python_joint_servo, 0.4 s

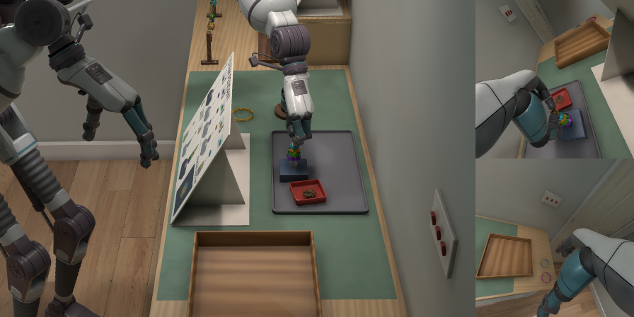R joints 103 58 -46 108 -113 96 -141, 729 -329 420, 0 0 -100, 100 0 0, 119, tips 21 -14 152, 30 130 154, 6 130 155. L joints 127 55 -117 96 100 -35 -8, 789 263 114, 0 0 -100, -73 68 0, 1, tips 25 -42 133, 27 -72 136, 9 -55 86. Torso joints 450. Base. Camera 1518 -1173 1150, -44 70 -56, 85 52 -2
right.servo_j([1.805, 1.007, -0.803, 1.884, -1.977, 1.684, -2.460])
right.gripper.move(0.119)
right.move_thumb(0.021, -0.014, 0.152)
right.move_index(0.030, 0.130, 0.154)
right.move_middle(0.006, 0.130, 0.155)
left.servo_j([2.221, 0.964, -2.046, 1.667, 1.739, -0.606, -0.142])
left.gripper.move(0.001)
left.move_thumb(0.025, -0.042, 0.133)
left.move_index(0.027, -0.072, 0.136)
left.move_middle(0.009, -0.055, 0.086)
torso.move(0.450)
base.move(0.000, 0.000, 0.000)

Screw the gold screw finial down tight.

right.servo_j([1.805, 1.006, -0.803, 1.883, -1.978, 1.684, -2.461])
left.servo_j([2.041, 0.909, -1.798, 1.454, 2.137, -0.933, -0.977])
left.gripper.move(0.000)
left.move_thumb(0.026, -0.051, 0.130)
left.move_index(0.029, -0.064, 0.132)
left.move_middle(0.009, -0.055, 0.082)
